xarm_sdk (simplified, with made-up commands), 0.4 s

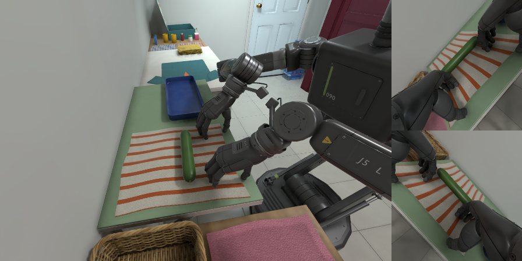R 520 -73 875, 1 0 -100, 99 11 1, 58, tips 15 11 124, 21 85 126, 4 84 125, -13 81 122, -27 83 109. L 547 101 875, 1 -1 -100, -91 40 -1, 58, tips 15 -10 125, 21 -82 125, 4 -85 125, -12 -82 122, -28 -83 109. Base. Camera 695 354 1264, -19 -75 -64, -96 28 -5
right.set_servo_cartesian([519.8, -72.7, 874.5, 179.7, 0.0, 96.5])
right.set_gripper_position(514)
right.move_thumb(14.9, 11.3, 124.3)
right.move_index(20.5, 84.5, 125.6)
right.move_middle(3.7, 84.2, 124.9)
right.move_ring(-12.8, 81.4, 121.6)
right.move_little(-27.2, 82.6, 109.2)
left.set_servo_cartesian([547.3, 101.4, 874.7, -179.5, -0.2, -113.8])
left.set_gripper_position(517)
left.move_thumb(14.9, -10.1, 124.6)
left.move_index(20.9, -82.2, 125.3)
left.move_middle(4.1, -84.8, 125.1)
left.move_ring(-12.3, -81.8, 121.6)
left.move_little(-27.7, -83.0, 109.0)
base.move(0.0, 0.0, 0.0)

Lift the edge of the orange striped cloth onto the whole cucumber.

right.set_servo_cartesian([516.9, -72.2, 870.5, 180.0, 0.0, 96.5])
right.set_gripper_position(71)
right.move_thumb(17.5, 45.7, 116.9)
right.move_index(20.6, 61.5, 122.6)
right.move_middle(3.7, 68.9, 122.7)
right.move_ring(-12.8, 71.5, 121.6)
right.move_little(-27.2, 73.7, 109.3)
left.set_servo_cartesian([544.3, 102.0, 870.5, -179.9, -0.3, -113.8])
left.set_gripper_position(296)
left.move_thumb(15.5, -28.6, 122.6)
left.move_index(20.9, -71.9, 124.3)
left.move_middle(4.1, -78.1, 125.0)
left.move_ring(-12.3, -76.5, 121.6)
left.move_little(-27.8, -80.0, 109.0)
base.move(0.1, 0.0, 0.0)
